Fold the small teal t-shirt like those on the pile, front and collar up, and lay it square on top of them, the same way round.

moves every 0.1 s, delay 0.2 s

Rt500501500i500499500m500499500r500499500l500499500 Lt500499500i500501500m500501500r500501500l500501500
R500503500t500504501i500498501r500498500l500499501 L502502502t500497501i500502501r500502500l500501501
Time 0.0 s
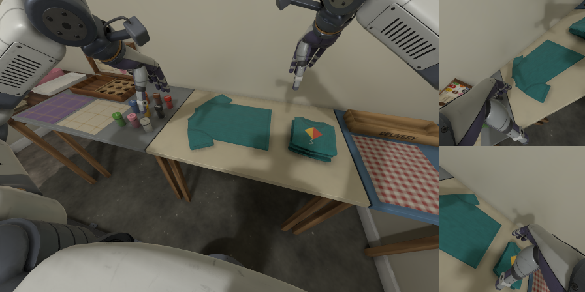C549 R557549361500600500528500596096t515488623i521606624m504606625r487607622l472604602e607535286 L456557345500600500473500404096t515512623i521394624m504394625r487393622l472396602e379549301

R499508501t500511503i500493502m500495500r500496500l500498501 L504506505500501500500t500489503i500507502m500505500r500504500l500502501
R498513501t500502501i500497501m500496500l500497502 L506510508t500497501i500503501m500504500l500503502
R498516502t500501500m500499500r500499500l500501500 L507513510500502500500t500499500m500501500r500501500l500499500
R498519502t500501500i500499500m500499500r500496500l500497502 L508515512500502500500t500501500i500501500m500501500r500504500l500503502
R498521502t500513502i500494501m500497500r500494500l500495502 L508517513500502500500t500490502i500506501m500503500r500506500l500505503
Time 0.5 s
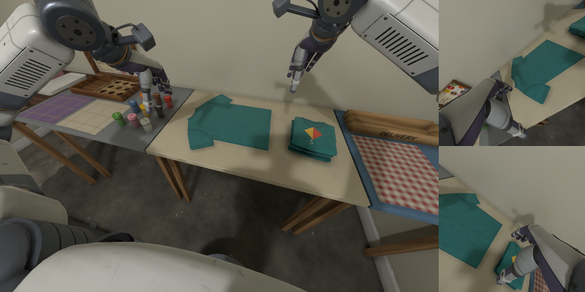C549 R557553362500600500528500596092t515494625i521601626m504602625r488603622l472602604e607536286 L458560348500600500472500404092t515506625i521399626m504398625r488397622l472398604e380550302

R497524502t500503500i500496500m500495500r500495500l500496502 L509519513500502500500t500496500i500504500m500505500r500505500l500504502
R497526502t500500499i500496499m500494500r500495500l500496502 L510520514500503500500t500497499i500504499m500506500r500505500l500504502
R497528502t500503499i500494499m500495500r500495500l500496502 L511522514500503500500t500497498i500501499m500505500r500505500
R497529502i500496500m500494500r500494500l500496502 L511524515501503500500t500498499i500504499m500506500r500505500l500503501
R497531502t500506499i500495500m500489500r500495500l500496501e502512500 L510526514501503500500t500496500i500505500m500505500r500505500l501504502
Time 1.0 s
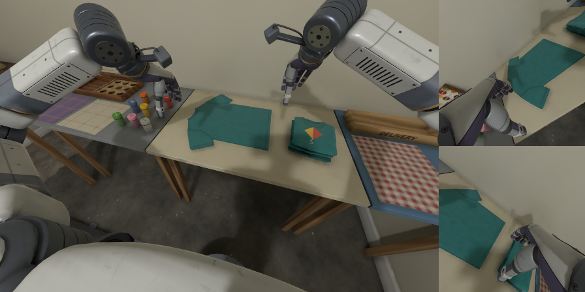C549 R555565363500600500528500596081t515499626i521594626m504597625r488595622l472595607e608543287 L462569354500600500467499406081t515501625i521405626m504404625r488404622l472404607e382553305

R497532502t500507499i500494500m500494500r500494500l500495501 L510527513500503500500t500493500i500506500m500506500r500506500l500504501
R498532502t500509500i500489500m500489500r500490500l500496500 L509528513500503499500t500495500i500506500m500511500r500505500l500510502
R498533502t500504500i500495500m500494500r500494500l500498499 L509529513500503499500t500495500i500506500m500506500r500506500l500508501e503506503
R498534502t500505500i500494500m500492500r500493500l499497499 L508530511500504500500t500498500i500503500m500504500r500506500
R498535501t500509499m500499499r500495500l499496499 L507530509501504500500t500489500i500506500r500506500l500502500
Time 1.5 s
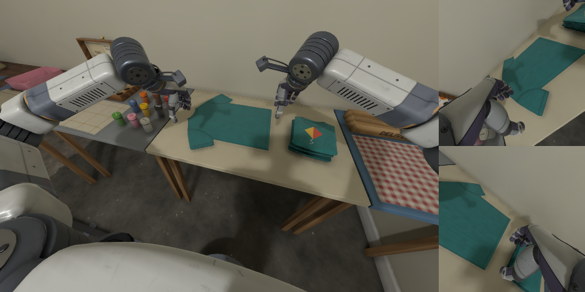C549 R554580364500600500528500596058t515511625i521583626m504584625r488584622l473584611e609550287 L467582361500600500462500407064t515493624i521413625m504415625r488413622l472414609e384557307

R498534501t500503500i500495500m500495500r500495500l499499499 L506531508501503500500t500495500i500506500m500506500r500505500l500505500
R498533501t500503500i500495500m500495500r500495500l500497500 L506530507500502500500t500498500i500502500m500501500r500504500l500504500
R498532501t500503500i500494500r500495500l500496500 L505530506500502500500t500487498i500508499m500506499r500505500l500505500
R499531501m500496500l500495500e501512498 L504529505t500496500i500505500m500505500r500505500l500504500
R499529500t500503500m500499500 L503528504t500496500i500505500r500504500
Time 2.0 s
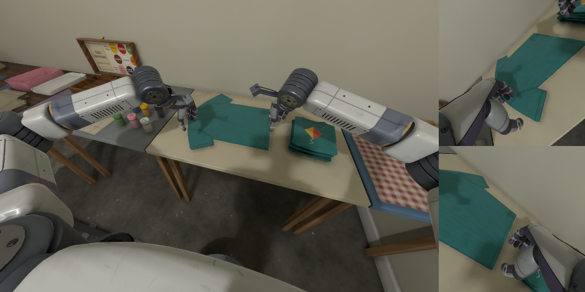C549 R553597365500600500528500596044t515516624i521576626m504576625r488576622l472580609e610559287 L471598366500600500457500410051t515486624i521420625m504419625r488421622l472420609e385561309

R499528500t501513498i500493499m500496500 L503526503i500502501m500504501
R499526500t500499500i500499500m499500500 L503525503t501489498i500505499m500502499
R500525501t500498500i500502500m500499500 L502524503t500499500i500501500m500501500
R500522501m500501500 L501522502m500501500
R500520500 L501520501t499505501
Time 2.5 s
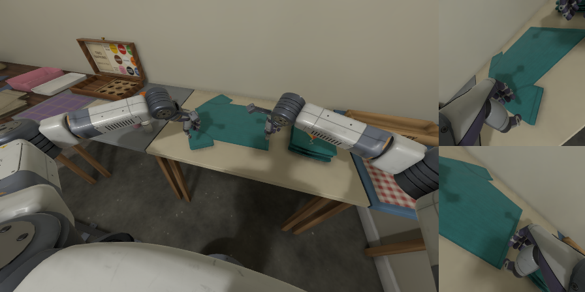C549 R553612365500600500528500596033t515524624i521570625m504572625r488574622l472576609e610566286 L473612368500600500457500410033t516475623i521428625m504426625r488426622l472424609e386566309

R500516500 L501517500
R500515500 L501515500
R500510500 L500510500t500501500
hold
L500501500
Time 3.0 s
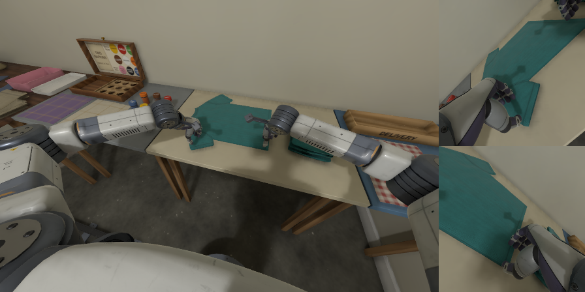C549 R552622365500600500528500596037t515521624i521573625m504573625r488574622l472576609e609571285 L473621368500600500457500410037t515479624i521427625m504427625r488426622l472424609e387570309

hold
hold
R500502500499500500500 L500502500499500500500
R500504500 L501504500
R500506500498500501500 L501506499499500501500
R500506500497500501500 L502506499498500501500
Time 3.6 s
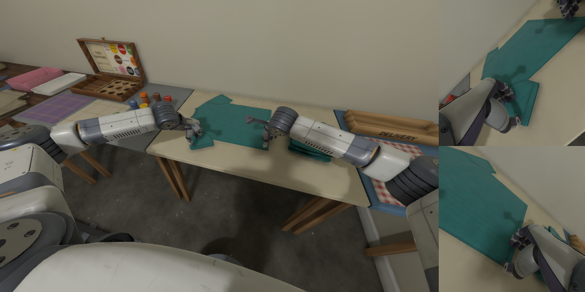C549 R553622365500600499528501596037t515521624i521573625m504573625r488574622l472576609e609572285 L473622368500600500457500410038t515480624i521427625m504427625r488426622l472424609e387571309

R500505501497500501500 L502505499498500501500
R500505500e498499502 L501505500
R500503500499500500500e500497501
hold
hold
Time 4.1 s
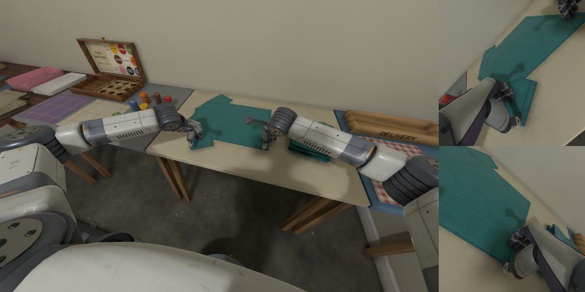C549 R552625365499600495528505596037t515521624i521573625m504573625r488574622l472576609e608573286 L474625368499600497457497410038t515480624i521427625m504427625r488426622l472424609e389572310

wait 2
L500501500
R499502500 L500502500
R500503500 L500503500
R500504500 L500503500
R500503500 L500503500
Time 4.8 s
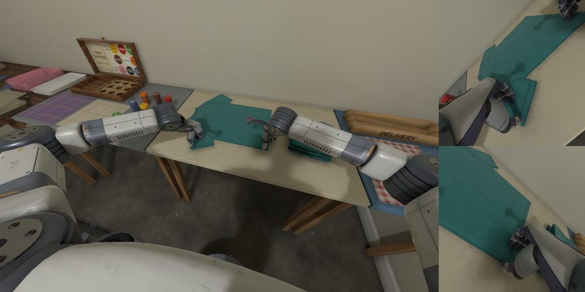C549 R552625365499600495528505596037t515521624i521573625m504573625r488574622l472576609e608572286 L474625368499600497457497410038t515480624i521427625m504427625r488426622l472424609e389572310

R500503500 L500503500
R500504500 L500503500
L500503500
R500504499 L500504500
hold
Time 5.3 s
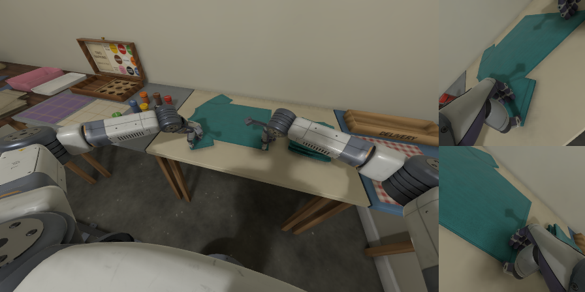C548 R552626365499600496528504596037t515521624i521573625m504573625r488574622l472576609e608573286 L474627368499600498457497410038t515480624i521427625m504427625r488426622l472424609e389572310

hold
Ri500499500
Lm499499500
hold
Rm500500501
Ri501499500 Li501499501m500499501
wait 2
R500504500500499500500 Li501498500
R500504499502499500500 L500504499500500500500
R500504499503500499500 L500504499501500499500
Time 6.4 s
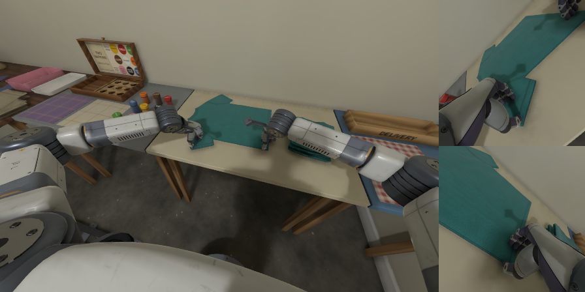C548 R552626365499600496528504596037t515521624i522573625m504573625r488574622l472576609e608573286 L474627368499600498457498410038t515480624i521427626m504427625r488426622l472424609e389572310

R500504499503500499500i500500501 L500504499501500499500
R500504499503500499500m500501500 L500504500501500499500
R500504499503500499500i499500500m500500501r500497500l500497500 L500504500i500499500r500504500l500504500
R500505500502500500500t500505500i499497500m500498500r500493500l500493500 L500504500500500500500t501494500i499503500m500502500r500506500l500506500
Rt500502501i500499500m500499500r500499500l500499500 Lt501489498i499506499m500503499
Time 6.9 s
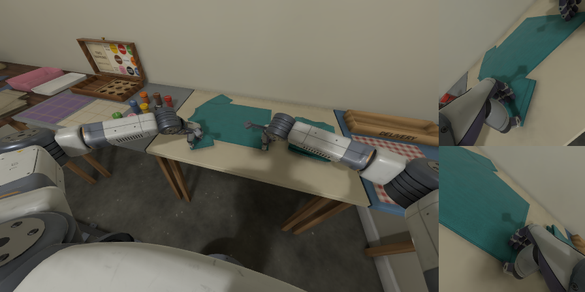C548 R553627365501600502527498596037t515521624i521572626m504572625r488574622l472576609e609574285 L474627368501600501457501410038t515480624i522427625m504427625r488426622l472424609e388573309

Rt500504499i500496499m500499499r500495500l500495500 Lt501486497i500508499m500504499r500503500l500503500
Rt500501500i500498500r499500500l501500500 Lt501489498i500507499m500504500r500503500l500503500
Rt500506499i500496499m500498499r500495500l500495500 L500504500t500495499m500503500r500503500l500503500
R501504500t501511499i500494499m500497500 L500504500t500500501m500502500r500504500l500503500
Rt501517496i500492498m500495499 Lt499503501i500501500m500502500l500503500
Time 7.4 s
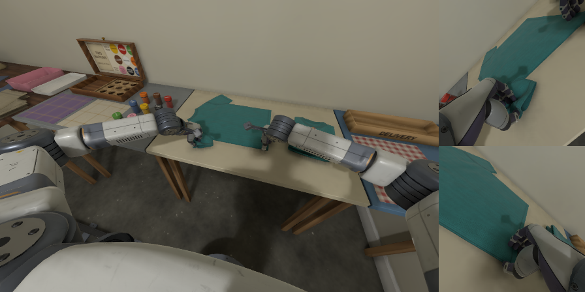C548 R552627365501600504527496596034t515521624i521569625m504571625r487568622l472570609e609574285 L474627368501600501457502410020t516467622i521433625m504431624r488432622l472431609e388573309

Rt502517496i500492498m500495499r500498500l500498500 Lr500502500
R500503501t501510498r500497500l501497500 L499505500t500504501i500499501m500500501r499500500l501500500
Rt500501501i500498500m500499501 Lt500506502i500497501m500498501r500497500l500497500
R500503500t499496502m500499501r500497500l500497500 L499504499t499507502i500496501r500495500l500495500
R500504500t499495502i500500501r500497500l500497500 Lt499507502m500498501r500495500
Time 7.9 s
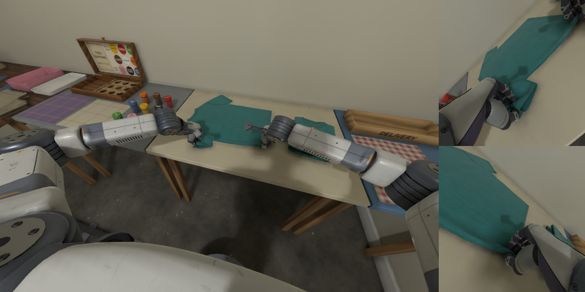C548 R552627365501600504527496596009t516539621i521561623m504565623r488563622l472565609e609574284 L474627368501600502457502410018t516467623i521436624m504434624r488436622l472434609e388573309

Rt499495501r500497500l500497500 Lt500508501i500496501m500498501
R500505500 Lt500508501r500499500l500499500
Rt500496501i500501501m500500501 Lt500508501
Rt500496501r500499500l500499500 Lt500502500i500499500m500499500r500505500l500505500
Rt500496501i500503501r500502500l500502500 Lt501495499i500503499m500501499r500507500l500506500
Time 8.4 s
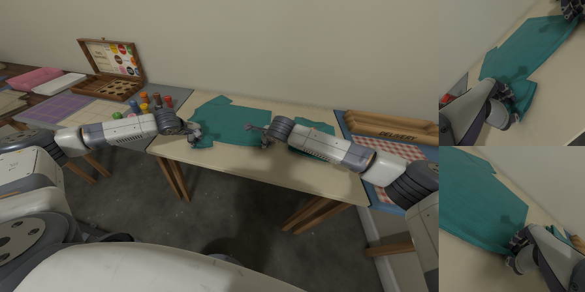C548 R552627365501600505527495596013t516534623i521560624m504564624r488559622l473561609e609575285 L474627368501600501457502410026t515473624i521432625m504432625r487431622l472429609e388573309

R500505500t499495502i500505501m500502501r500506500l500506500 Lt501490498i500505499m500502499
Rt499494502i500506501m500503501r500508500l500508500 L500504501t501486497i500507498m500503499
Ri500506501l500506500 Lt501488497m500503500
R500505500t499493501i500505501m500503501 Lt501495499i500503500l500501500
Rt500492501i500505500 L500504500t500502501i500500501r500501500
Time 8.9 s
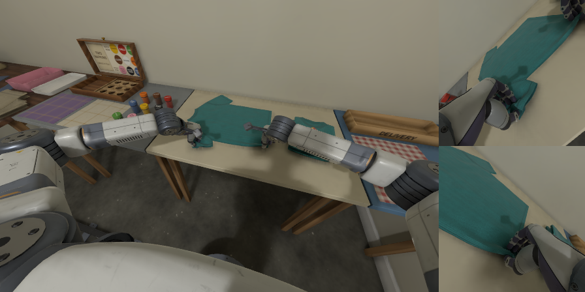C548 R552627365501600505527495596016t515533624i521563625m504564625r488564622l473566609e609575285 L474627368501600501457501410016t515466622i521436624m504434624r487438622l472435609e388573309

Rt500491501m500503500r500501500 Lt500505502l500502500
Rt500492501i501504500 Lt499505502m500500501r500502500
R500504500t499492501 Lt499504502i500499501l500502500
Rt500496501i500498500m500499500r500498500l500499500 Lt500504501i500498501
R500505500t500505499r500496500l500497500 L499505499t500504501m500499501r500499500l500499500
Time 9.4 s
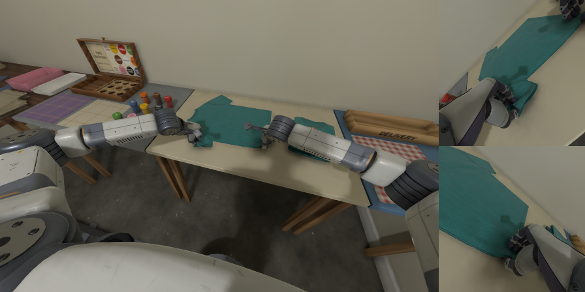C548 R552627365501600504527496596023t515529624i521568625m504567625r488567622l473569609e609575285 L474627368501600502457502410012t516464623i521438624m504436624r488439622l472437609e388573309

Rt501516496i499492498m500496499 Lt500506501i500497501r500496500l500496500
Rt502525492i499488497m500494498 Lt500506501i500496501m500498501r500495500l500494500
Rt503522492i500488497m500494499r500498500l500498500 Lt500504501i500498500m500500501r500497500l500497500
Rt502512495m500495499r500497500l500497500 L499505500t500504501
Rt501506498i500494499m500497500r500497500l500497500 Li501498501
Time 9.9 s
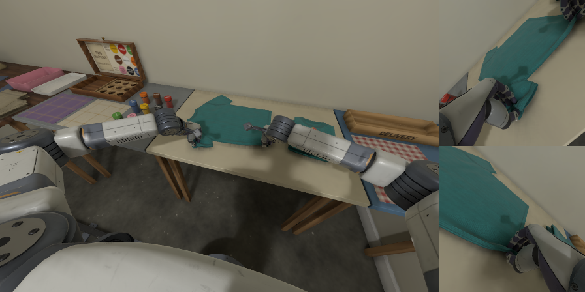C548 R552627365501600504527496596002t516545619i520561623m504563623r488563622l472566609e609575285 L474627368501600502457502410016t515468623i521437625m504436625r487436622l472433609e388573309

R500504500t500503499i500495499r500497500l500497500 L499504500t500504501
Rt500501500i500496499l500497500 Lt500503501r500503500l501503500
R500505500t500500501i500497499m500498500r500498500 L500505500t500494499i500502499m500502499r500506500l501506500
Rt499499502i500498500m500499501 Lt501487496i499506498m500504498
Rt499498501i500499500l500499500 Lt502484495i499507497m500505498l500503500
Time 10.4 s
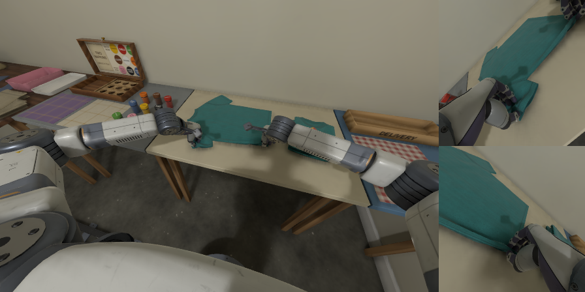C548 R552627365501600505527495596001t517544620i521560624m504561624r488559622l472561609e609575285 L474627368501600501457502410018t515469624i521436625m504436625r487437622l472435609e388573309

Rt499500500i500498500r500499500l500499500 Lt502486495i500507498
Rm500499500r500498500l500498500 Lt501488495i500507498m500504499
Rt500501500 Lt501490496r500501500l500501500
L499504500t501491497
Rt500500501i500499500 Lt501493498i500506499m500502500r500502500l500502500
R500504499t500499500 Lt500495498i500505499
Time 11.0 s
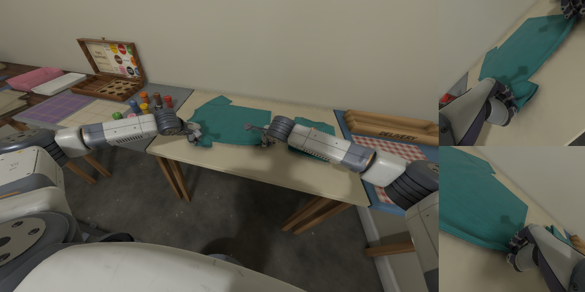C548 R553627365501600505527495596003t516541622i521559624m504560624r488556622l472558609e609575285 L474627368501600501457502410000t516456620i521441624m504442623r488442622l473440609e388573309

Rt500501500i500498500 L500505500t500495498m500502500r500502500l500502500
R500505500t500505498i500496499m500498500r500499500l500499500
Rt501508498i500495499m500497500 Lt500492498i499506499m500502500
Rt501515494i499491497m500495499 Lt501487495i499509497m500504499
Rt502518492i499489496m500494498 Lt502482492i499512496m500505498r500501500l500501500
Rt502520490i499487495m500493497r500499500l500499500 L499505500t502481491i500513495m501506498r500502500l500502500
Rt503522489i500486495 Lt503479490i500515495
Rt503524487i500485494m501493497 Lt503478488i500516494m501506497
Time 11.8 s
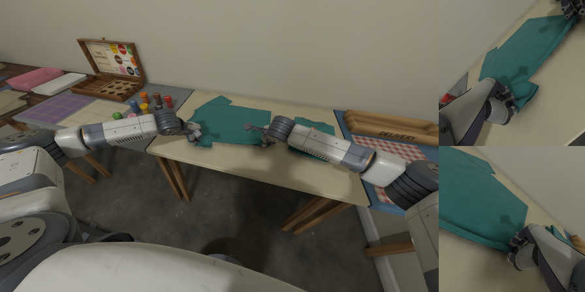C548 R552627365501600505527495596000t516543622i520558624m504558624r488555622l472557609e609575285 L474627368501600502457502410000t516456621i520442624m504444624r488445622l472443609e388573309

Rt503525487i499484494m501492497 Lt502477488i499517494m500507497r500501500l500501500
Ri499484494r500499500 L500504500r500501500l500501500
Rl500499500 Lm500507497
L500505500t502476487i498517493m500507497r500501500l500501500
Ll500501500
Rm500492497 Li498518493r500501500
hold
Rt503526486
Lt503475487l500501500
Rr500499500
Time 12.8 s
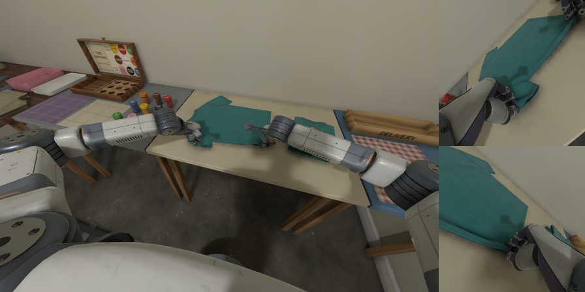C548 R553627365501600505527495596000t516543622i522558625m504557624r488554622l472556609e609575285 L474627368501600502457502410000t516456622i521442625m504446624r488448622l472446609e388573309

hold
Lr500501500
Lm501507497
hold
R499504499 L499504500
R499502498 L499502499
R499500497 L499500497
R499498497499500500500 L499497496499500501500
R499497496m501492497 L498494496
R499495496499500500500i498483494l500499500 L498493495499501501500i499519492
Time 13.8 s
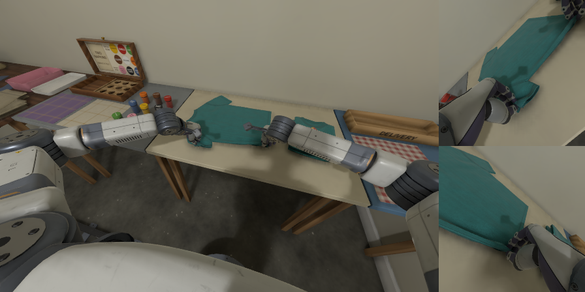C549 R552627364501600504527496596000t516543622i522558625m504557624r488553622l472556609e610574284 L474627367501600501457501410000t516455622i521442625m504446624r488449622l472447609e387573308

R499496495i498483493 L498494494t503475487
R498497494 L498496493499500501500
R498499492499500500500t503527486i499483493m500492497 L498498493498500501500m501507497l500501500
R498499492 L498498492498500501500r500501500
R498499491r500499500 L498499491497500501500
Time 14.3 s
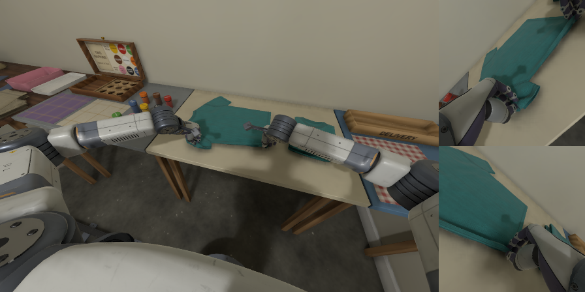C549 R552625362501600503527497596000t516543622i521558625m504557625r488553622l472555609e610574284 L473624364499600500456499410000t517453621i525442625m504446624r488449622l472447609e386571308

R497499490i499482493m501491496l500499500 L497499489m500508496
R497500489 L497499488497500501500
R497500488499500500500 L496499487497500501500
R497500488 L496499488497500501500t502477487
R496500487t503528485 L496499487498500501500
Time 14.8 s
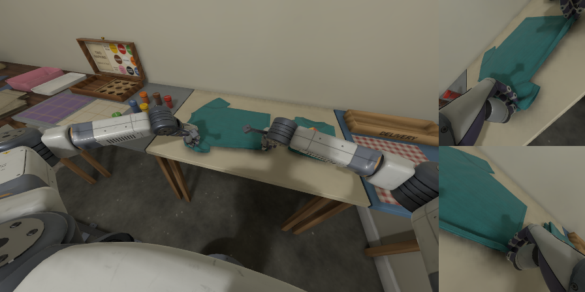C549 R550624357501600502527497596000t516543623i522558625m504556625r488552622l472554609e611574283 L471623359498600496456495410000t517453621i526443625m504446624r488450622l472448609e385570306

R496500486499500500500e503498498 L496499485497500502500
R495499485 L496500484497500502500
R496499485 L496500484497500501500
R496500484 L496500484497500501500
R496500484499500500500 L495499484497500501500
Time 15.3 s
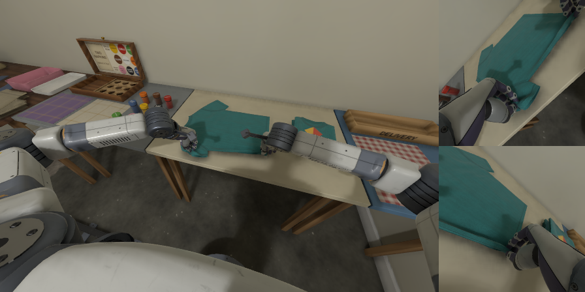C549 R548624350501600501527499596000t517543623i522557625m504556625r488552622l472554609e613574281 L469623352495599491456490411000t517453621i525443625m504446624r488450622l472448609e383569304

R495500484 L495499483497500501500
R495500484 L495500483498500502500
R495500484 L496500483498500502500
R496500485499500500500 L496500484498500501500
R496500485e502500498 L495500484497500501500
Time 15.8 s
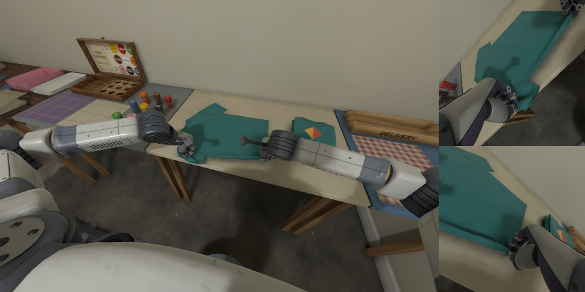C549 R546624342501600500527499596000t517543623i522557625m504556625r488552622l472554609e614575280 L467622343493599486457485411000t517453621i525443625m504446624r488450622l472448609e380568301

R496500485e502497499 L495500485
R496500486e502498499 L496500486498500501500
R497500487 L497500486498500501500
R497500489 L497500488
R497500490499500501500 L497500489
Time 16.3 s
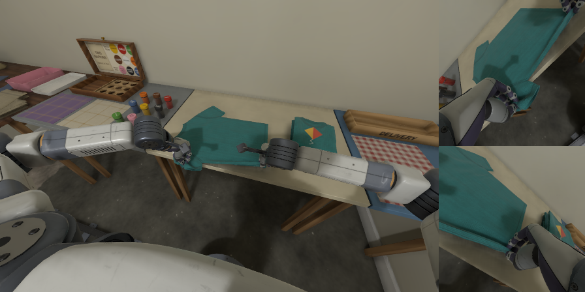C549 R544624334501600500527500596000t517543623i522557625m504556625r488552622l472554609e615575279 L464622335492598483457481412000t517453621i525443625m504446624r488450622l472448609e378566298

R497500491 L497500491499500500500
R498500493 L498500493
R499500496 L499500496499500501500
hold
hold
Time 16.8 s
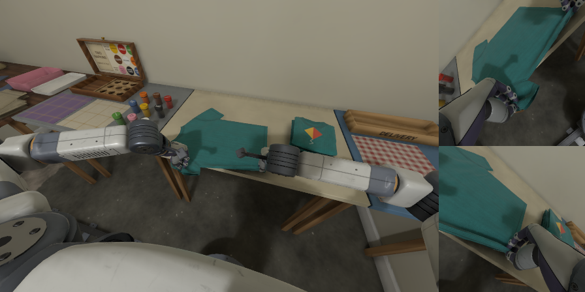C549 R542624329500600499527501596000t517543623i522557625m504556625r488552622l472554609e615576278 L463622330491598481457479412000t517453621i525443625m504446624r488450622l472448609e376565295

hold
hold
R500499501 L500497502
R500498501499500500500 L501495503
R500497501498500500500 L501493503499500500500
R500497501498500501500 L501492503
